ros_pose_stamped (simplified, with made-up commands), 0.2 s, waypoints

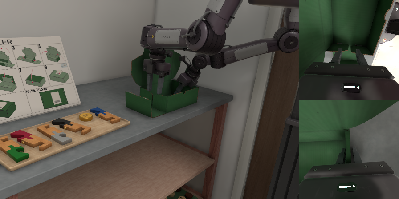R 484 -125 23, 50 -4 -87, 0 -100 4, 22. L 461 95 84, 2 0 -100, -100 1 -2, 44. Base. Camera -249 976 422, 60 -73 -32, -75 -66 8
right_pose: {position: {x: 0.4840, y: -0.1252, z: 0.0232}, orientation: {x: 0.966, y: 0.004, z: 0.256, w: 0.021}}
right_gripper: {position: 0.0222}
left_pose: {position: {x: 0.4605, y: 0.0947, z: 0.0836}, orientation: {x: -0.702, y: 0.712, z: -0.006, w: 0.005}}
left_gripper: {position: 0.0442}
base: {forward: 0.0000, left: 0.0000, turn_left: 0.000}

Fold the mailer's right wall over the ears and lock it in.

right_pose: {position: {x: 0.4805, y: -0.1249, z: 0.0127}, orientation: {x: 0.966, y: 0.002, z: 0.259, w: 0.012}}
left_pose: {position: {x: 0.4564, y: 0.0970, z: 0.0730}, orientation: {x: -0.703, y: 0.711, z: -0.001, w: 0.002}}
left_gripper: {position: 0.0457}
